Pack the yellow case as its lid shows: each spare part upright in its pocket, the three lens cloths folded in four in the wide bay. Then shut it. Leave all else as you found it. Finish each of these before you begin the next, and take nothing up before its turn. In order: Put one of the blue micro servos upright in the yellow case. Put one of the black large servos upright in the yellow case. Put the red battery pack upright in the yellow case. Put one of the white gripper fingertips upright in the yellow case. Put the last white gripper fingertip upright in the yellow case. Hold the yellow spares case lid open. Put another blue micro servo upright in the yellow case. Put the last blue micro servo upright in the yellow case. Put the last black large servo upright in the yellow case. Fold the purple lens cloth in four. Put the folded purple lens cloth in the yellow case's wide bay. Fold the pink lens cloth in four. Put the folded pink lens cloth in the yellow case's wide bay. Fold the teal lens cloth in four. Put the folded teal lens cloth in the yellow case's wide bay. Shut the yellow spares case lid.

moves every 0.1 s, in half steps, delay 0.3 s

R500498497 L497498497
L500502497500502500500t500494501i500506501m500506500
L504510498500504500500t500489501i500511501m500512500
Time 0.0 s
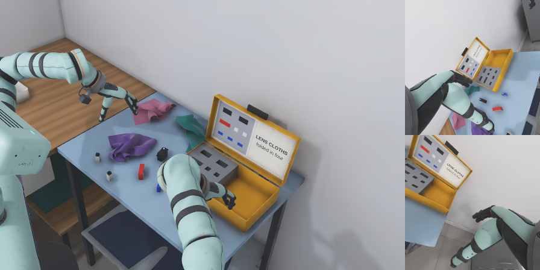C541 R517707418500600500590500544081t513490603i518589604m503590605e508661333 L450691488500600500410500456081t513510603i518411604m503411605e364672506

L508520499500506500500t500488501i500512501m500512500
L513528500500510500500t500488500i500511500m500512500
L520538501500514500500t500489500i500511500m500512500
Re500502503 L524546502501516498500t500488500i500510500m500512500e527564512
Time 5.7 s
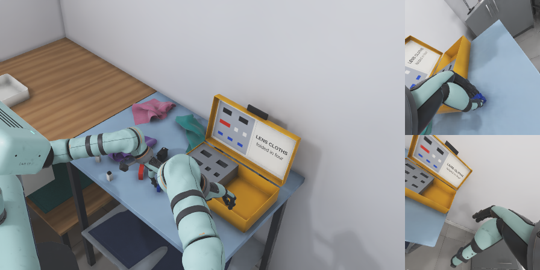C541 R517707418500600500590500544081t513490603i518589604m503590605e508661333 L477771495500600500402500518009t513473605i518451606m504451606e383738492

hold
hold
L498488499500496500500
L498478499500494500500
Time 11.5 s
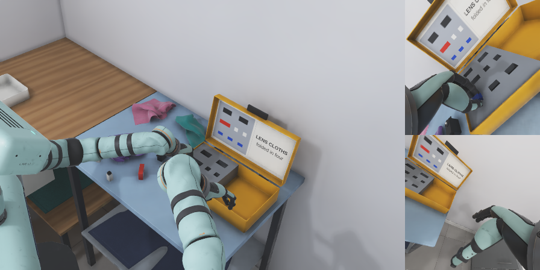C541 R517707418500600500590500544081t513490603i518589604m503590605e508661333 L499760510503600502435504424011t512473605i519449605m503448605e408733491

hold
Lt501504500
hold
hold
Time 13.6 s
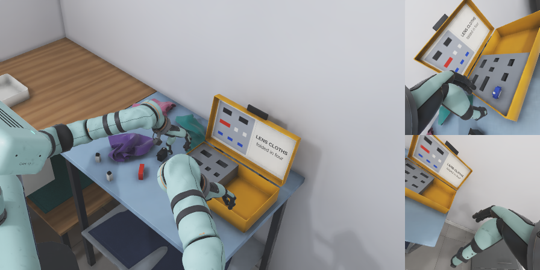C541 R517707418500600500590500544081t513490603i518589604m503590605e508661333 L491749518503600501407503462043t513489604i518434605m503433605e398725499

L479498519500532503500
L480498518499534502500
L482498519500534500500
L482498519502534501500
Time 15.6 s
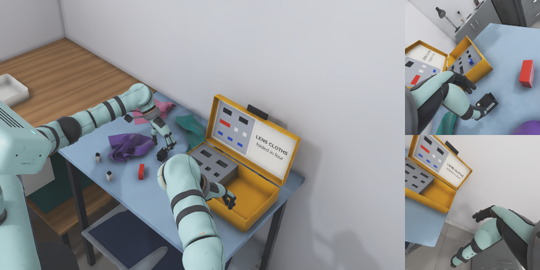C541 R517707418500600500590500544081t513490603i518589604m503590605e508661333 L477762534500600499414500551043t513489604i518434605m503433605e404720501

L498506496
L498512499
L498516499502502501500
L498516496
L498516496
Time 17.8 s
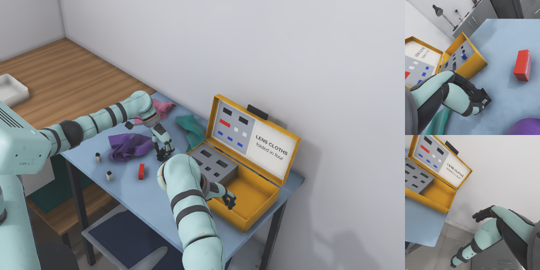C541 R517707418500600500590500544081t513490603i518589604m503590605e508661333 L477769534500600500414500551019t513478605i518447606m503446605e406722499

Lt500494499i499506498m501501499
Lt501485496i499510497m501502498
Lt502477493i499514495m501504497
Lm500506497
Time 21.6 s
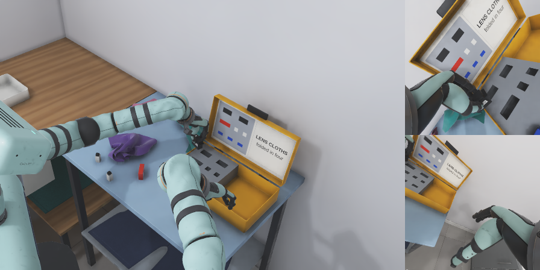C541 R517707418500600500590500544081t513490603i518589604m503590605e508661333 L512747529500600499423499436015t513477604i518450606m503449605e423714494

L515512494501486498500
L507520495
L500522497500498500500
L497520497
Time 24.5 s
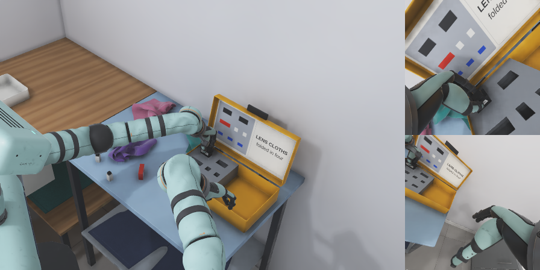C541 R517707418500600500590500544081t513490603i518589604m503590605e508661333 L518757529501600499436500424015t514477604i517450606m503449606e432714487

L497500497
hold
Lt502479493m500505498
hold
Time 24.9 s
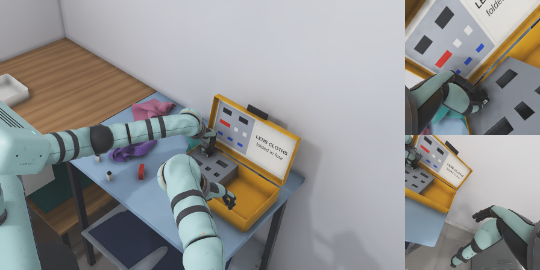C541 R517707418500600500590500544081t513490603i518589604m503590605e508661333 L518759529501600500436500424015t514477604i517450606m503449606e432714487

hold
Lt501489497i500508497m500503498
Lt501500500i500501500m501500500
Lt500501500i500499500m500499500
Lt500501500i500498500m500498500
Lt500501500i500498500m500497500
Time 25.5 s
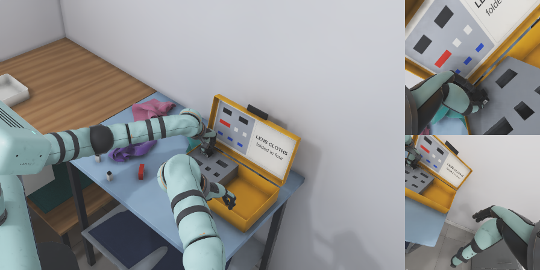C541 R517707418500600500590500544081t513490603i518589604m503590605e508661333 L518759529501600500436500424016t513478605i518450606m503449606e432714487

Lt500502500i500497500m500497500
Lt500507500i500490500m500491500
L497498497t500506500
Lt500503500i500494500
Lt500499500i500498500
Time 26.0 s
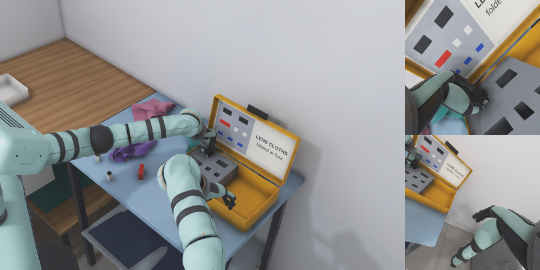C541 R517707418500600500590500544081t513490603i518589604m503590605e508661333 L518759529501600500436500424022t513480605i518446606m503445606e432714487

Li500500499
hold
hold
hold
L495486496t499502500i500497500m501498500
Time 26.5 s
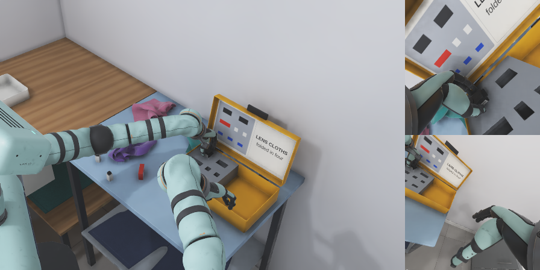C541 R517707418500600500590500544081t513490603i518589604m503590605e508661333 L518759529501600500436500424032t513483605i518439605m503438606e432714487

L497476495
L495466496i500498500
L494458495
L488456493500504500500
L478458489500508500500
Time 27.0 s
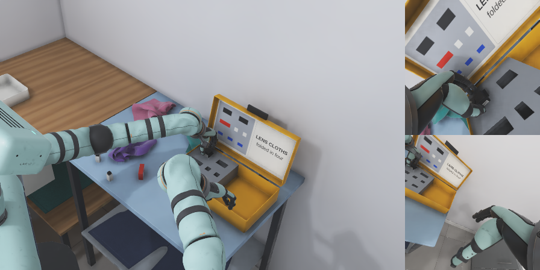C541 R517707418500600500590500544081t513490603i518589604m503590605e508661333 L518756529501600499436500424036t513485605i518436605m504436606e431714488

L459470487500516500500
L440484482500526500500
L430492479500530500500
L428498477499532502500
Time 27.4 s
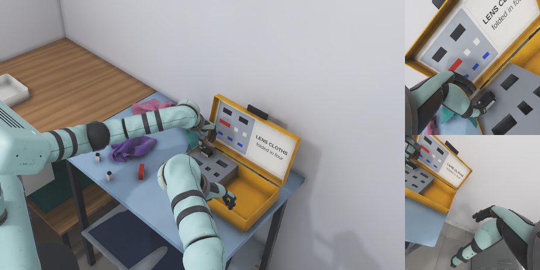C541 R517707418500600500590500544081t513490603i518589604m503590605e508661333 L515748527501600500432501427037t513485605i518436605m504436606e425715492

L428500477499532502500
L427500479499532502500
L427500479499532502500
L428500477499532502500
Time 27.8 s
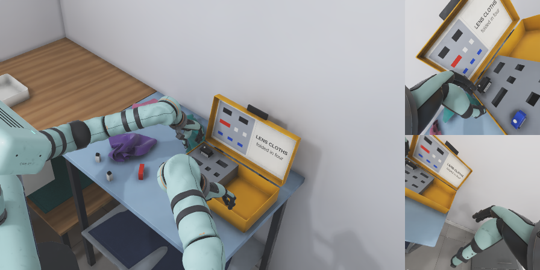C541 R517707418500600500590500544081t513490603i518589604m503590605e508661333 L500747523501600500417501444037t512485605i518436605m504436606e406721499

L427500476499532502500
L427500476499532502500
L427500479499532502500
L428502480499532502500
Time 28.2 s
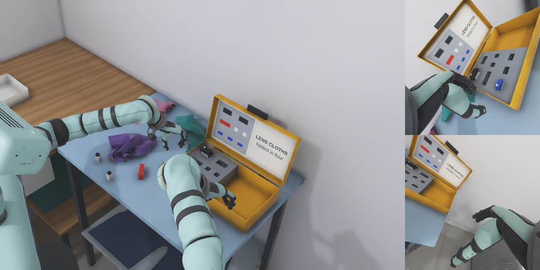C541 R517707418500600500590500544081t513490603i518589604m503590605e508661333 L484748518501600501406501465037t512485605i518436605m504436606e389722502

L431504480499532502500
L437508479499530502500
L456522484499520502500
L474536491499510502500
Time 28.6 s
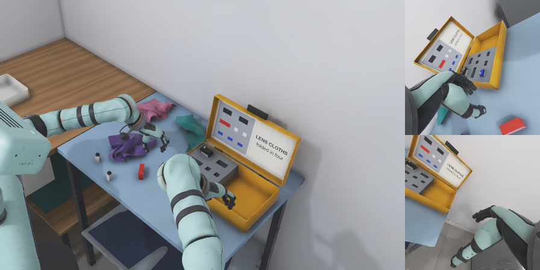C541 R517707418500600500590500544081t513490603i518589604m503590605e508661333 L469749514501600501401501489037t512485605i518436605m504436606e372720503

L488538495
L497536497500502500500
L500530497
L498520496
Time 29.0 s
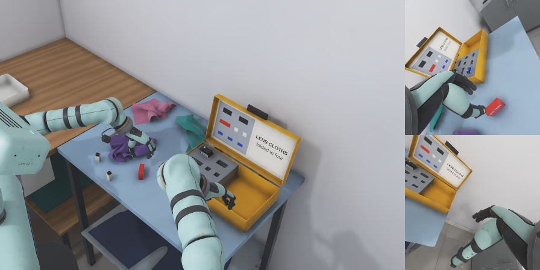C541 R517707418500600500590500544081t513490603i518589604m503590605e508661333 L460756511500600500400500502037t512485605i518436605m504436606e366723501

L497508497500500500500
hold
hold
hold
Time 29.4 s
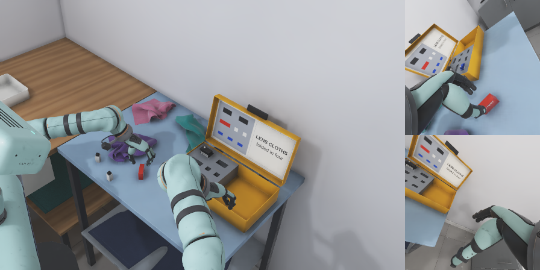C541 R517707418500600500590500544081t513490603i518589604m503590605e508661333 L460761511500600500400500502037t512485605i518436605m504436606e366726499

hold
L500496497
L503496497
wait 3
L498502499
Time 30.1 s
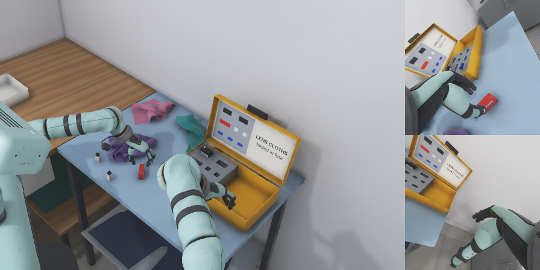C541 R517707418500600500590500544081t513490603i518589604m503590605e508661333 L461761511500600500400500502037t512485605i518436605m504436606e366726499

L498510499
L497516497
L497520497e505520491
L498522499e506522489
L500522497
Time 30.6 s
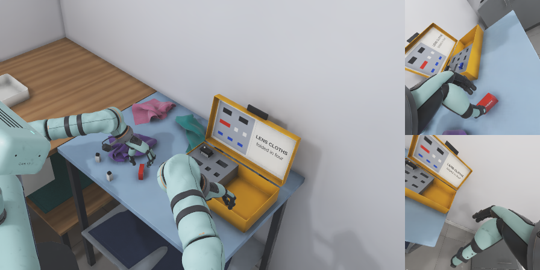C541 R517707418500600500590500544081t513490603i518589604m503590605e508661333 L460763511500600500400500502037t512485605i518436605m504436606e366727498

L500518497
L497512497
L498504499500498500500
hold
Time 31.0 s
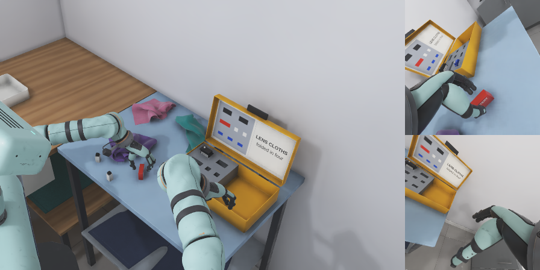C541 R517707418500600500590500544081t513490603i518589604m503590605e508661333 L460769511500600500400500502037t512485605i518436605m504436606e366731496

hold
hold
Lt500494499i500505500m500506499
hold
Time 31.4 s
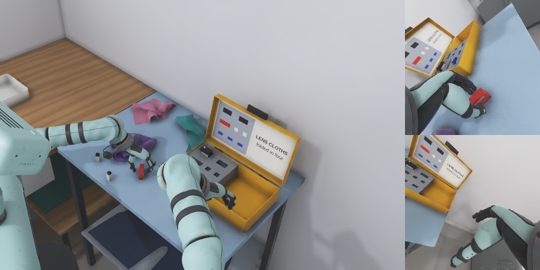C541 R517707418500600500590500544081t513490603i518589604m503590605e508661333 L460770512500600500400500501037t512485605i518436605m504436606e366731496

Lt500495500m500505500
Lt500497500i500504500m500505500
Lt500497500i500504500m500504500
Lt500496500i500504500m500505500
Li500505500m499505500
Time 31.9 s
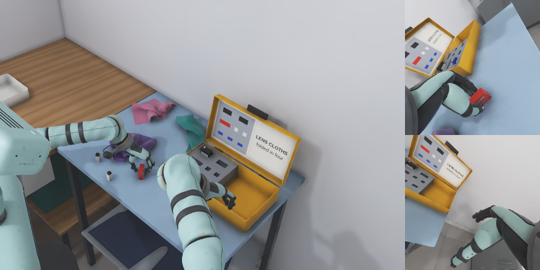C541 R517707418500600500590500544081t513490603i518589604m503590605e508661333 L460770512500600500400500501025t513480604i518441605m504443605e366731496

Lt500496500i500504500m499505500
Lt500496500i500505500m500505500
Lt500498500i500505500m500503500
Lt500501500i500505500m500500499
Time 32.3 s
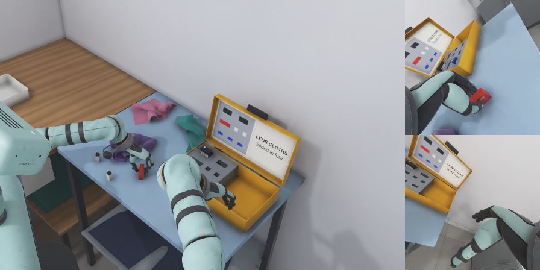C541 R517707418500600500590500544081t513490603i518589604m503590605e508661333 L460770512500600500400500501015t513476604i518447605m503449605e366731496

Lt500495499i500502499m500502499
Lt501486496i499506497m500505498
Lt502479492i499510495m501507497
Lt502479492i499511495m501507497
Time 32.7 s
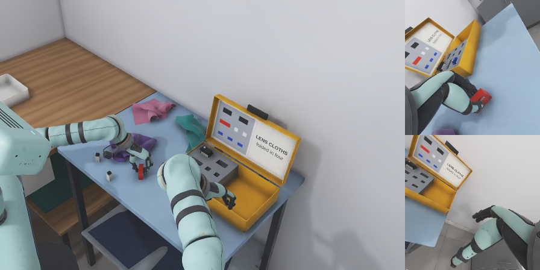C541 R517707418500600500590500544081t513490603i518589604m503590605e508661333 L460770512500600500400500501013t513476605i518450605m503450605e366731496

Li500512496m501508497
hold
Lt502481493
hold
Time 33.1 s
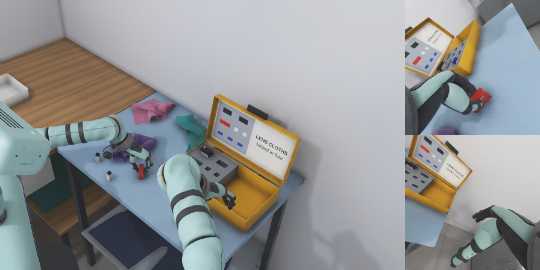C541 R517707418500600500590500544081t513490603i518589604m503590605e508661333 L460770512500600500400500501011t513473604i518450605m504450605e366731496

L500492497
L498484496500498500500
L497476497500494500500
L498466499500492500500
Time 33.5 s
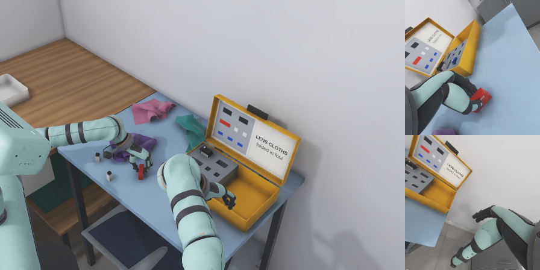C541 R517707418500600500590500544081t513490603i518589604m503590605e508661333 L460770512500600500400500501011t513473604i519450605m504450606e366731496

L500456497500490500500
L500448497500486500500
L501442498500484500500
L504436498500482500500
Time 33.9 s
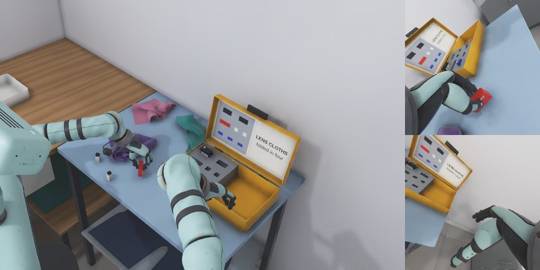C541 R517707418500600500590500544081t513490603i518589604m503590605e508661333 L460762511500600500400500494011t513473604i519450605m504450606e366728498

L514440499500478500500e521476515
L530454501500476500500
L546470504500476500500
L560484505500474500500
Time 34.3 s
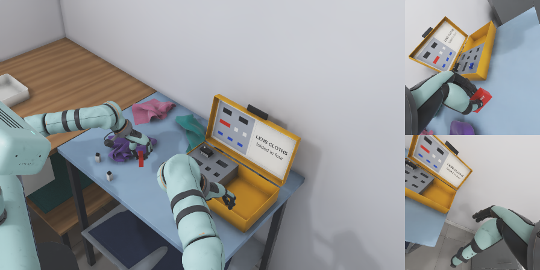C541 R517707418500600500590500544081t513490603i518589604m503590605e508661333 L463750512500600500402500479011t513473604i519450605m504450606e367721502

L567492506500472500500m500509495
L570494506500472500500
L570494506501474498500
L569494505503474500500
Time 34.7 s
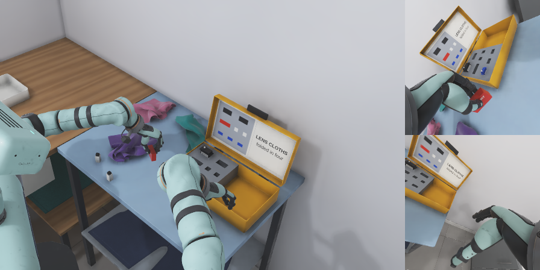C541 R517707418500600500590500544081t513490603i518589604m503590605e508661333 L476748514499600499409499459010t513473604i519450605m504450605e381721503

L569494505503472500500
L570494506501472498500
L570496506501474498500
L570496506501474498500
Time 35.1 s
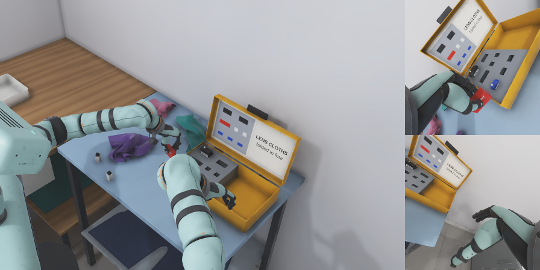C541 R517707418500600500590500544081t513490603i518589604m503590605e508661333 L490747516499600499418499443010t513473604i519450605m504451605e399721501

L561500504501476498500
L546510501503482500500
L527518502503488500500
L510526500
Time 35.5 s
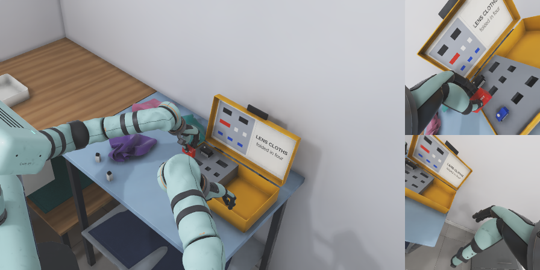C541 R517707418500600500590500544081t513490603i518589604m503590605e508661333 L505747518500600499430499428010t513473604i519450605m504451605e416719496

L501526498
L497522497
L497512497
hold
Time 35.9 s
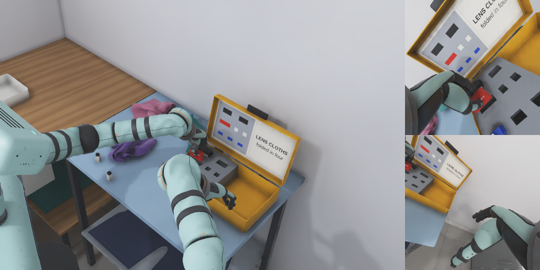C541 R517707418500600500590500544081t513490603i518589604m503590605e508661333 L509753518500600499434499424010t513473604i519450605m504451605e420720493

L498498496
hold
hold
L498496499
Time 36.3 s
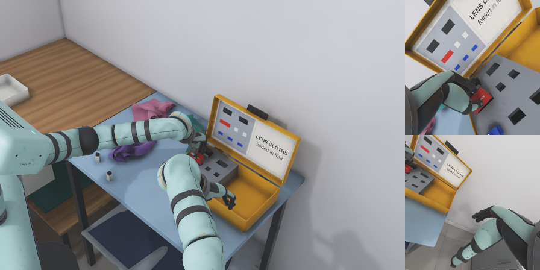C541 R517707418500600500590500544081t513490603i518589604m503590605e508661333 L509755518500600500434500425010t513473604i519450605m504451605e420721492

hold
L498498499501502498500
L497498500503504497500
L497498500503504497500
L497500500501504496500
L497500500501504498500
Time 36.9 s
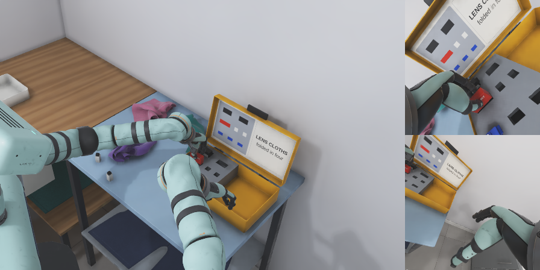C541 R517707418500600500590500544081t513490603i518589604m503590605e508661333 L509755518501600501433501426010t513473604i519450605m504451605e419722493

L497500497
L498504496500500500500
L500506497
L498506499
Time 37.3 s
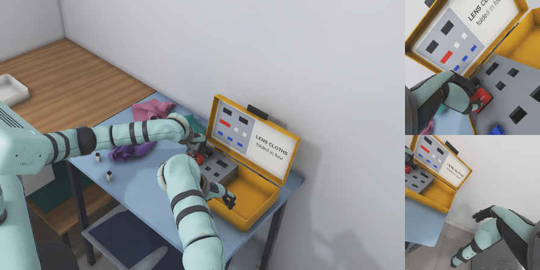C541 R517707418500600500590500544081t513490603i518589604m503590605e508661333 L509756519502600501431502427010t513473604i519450605m504451605e418722493

L497506497
L497506497
L498506499t503481493i498512495
L498504499
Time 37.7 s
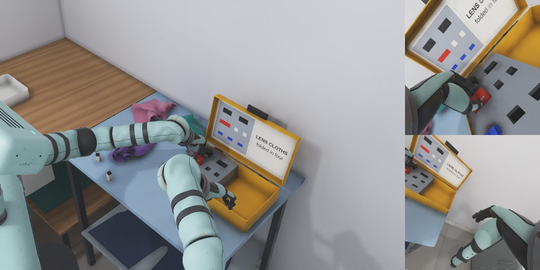C541 R517707418500600500590500544081t513490603i518589604m503590605e508661333 L509758519502600501432502427010t513473604i519450605m504451605e418723493

hold
L498498499
hold
hold
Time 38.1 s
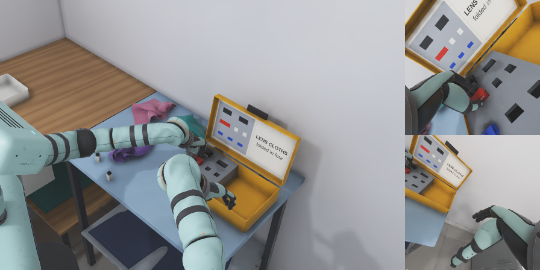C541 R517707418500600500590500544081t513490603i518589604m503590605e508661333 L509760519502600501431502427010t514474604i517450605m504451605e418723492

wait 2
Lt501486496i500509497m500506498
Lt500495499i500503499m500502499
Lt500501500i500499500m500499500
hold
Lt500501500i500498500m500498500
Lt500502500i500498500m500498500
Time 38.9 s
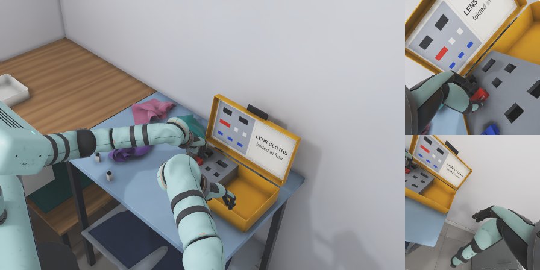C541 R517707418500600500590500544081t513490603i518589604m503590605e508661333 L509760519502600501432502427012t514475605i518450605m504450605e418723492

Lt500505500i500494500m500494500
Lm500494500
Lt499502500
Lm499498500
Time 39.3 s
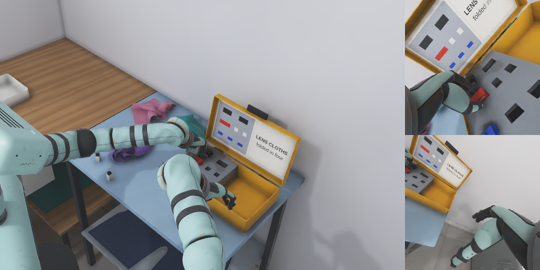C541 R517707418500600500590500544081t513490603i518589604m503590605e508661333 L509760519502600501432502427017t514477605i518447605m504448605e418724492

L498496496t499499500
hold
hold
hold
L498488499t500505500i500494500m500494500
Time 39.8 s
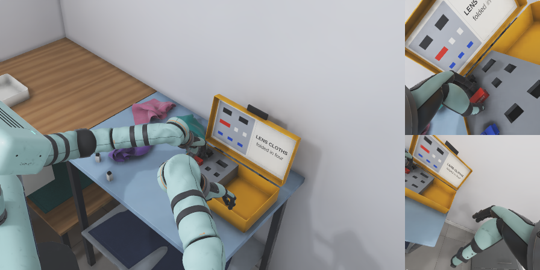C541 R517707418500600500590500544081t513490603i518589604m503590605e508661333 L509760519502600501432502427024t513480605i518443605m503442605e418724492

L498476499t500506500i500493500m500493500
L498466499
L497458497i500498500m500498500
L491454495
L481454495
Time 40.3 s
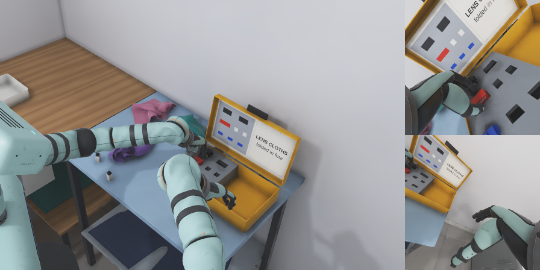C541 R517707418500600500590500544081t513490603i518589604m503590605e508661333 L509757519502600501432502427034t513484605i518437605m503437605e418722493

L461464491
L438478488
L425488485
L419496485499500502500
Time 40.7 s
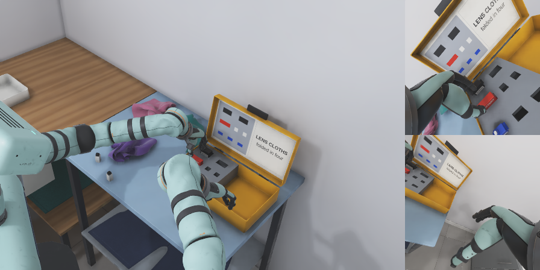C541 R517707418500600500590500544081t513490603i518589604m503590605e508661333 L506748518502600501432503427037t513485605i518436605m503436605e414721496

L417500484
L416500483
L416500483497500503500
L417500484
